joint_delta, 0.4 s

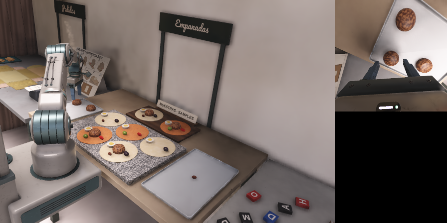R joints -57 60 -9 52 8 69 106, 468 552 878, 0 -1 -100, -83 -55 0, 68. Torso joints 491. Base. Camera -276 -778 1489, 70 58 -42, 67 -74 9

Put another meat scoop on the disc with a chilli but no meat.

R500520502513502467498497 B500500500
